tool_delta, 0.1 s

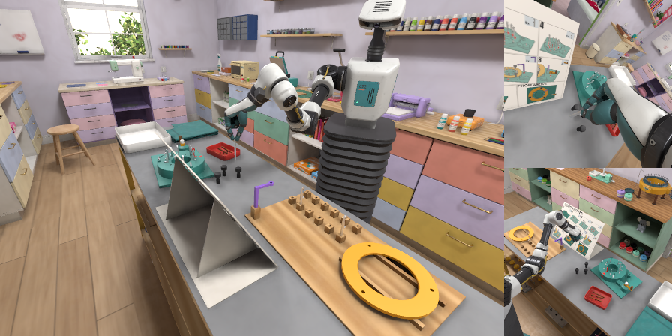R -54 287 781, -6 100 2, -98 -7 21, 0, tips 15 40 125, 16 55 126, 7 44 66, -10 42 59, -22 40 53. Base. Camera 504, 0 46 89, 100 -1 0

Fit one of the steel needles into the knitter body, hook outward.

R500499499t501507498i501494498m500500500r500499500l500500500 B495471516
